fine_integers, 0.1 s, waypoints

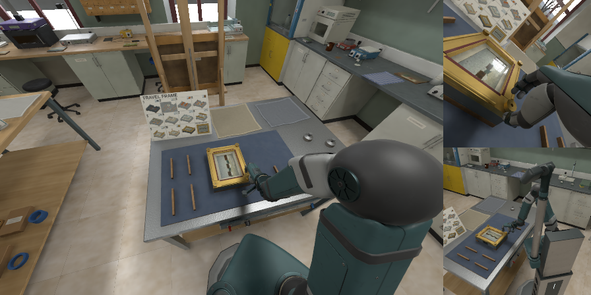R 375 315 100, 15 15 -98, 72 67 21, 40, tips 15 19 124, 24 74 125, 6 74 125. Base. Head 36 51. Camera 2 218 776, 51 37 -78, 59 -81 0
37498,31534,10018,12154,27904,3011,4014,1480,1911,12399,2412,7417,12544,628,7432,12517,0,0,0,6268,8905

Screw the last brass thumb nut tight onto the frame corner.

37902,31828,10518,12137,27933,2958,4034,1484,1828,12424,2410,7440,12541,624,7459,12514,15,0,1,6292,8910
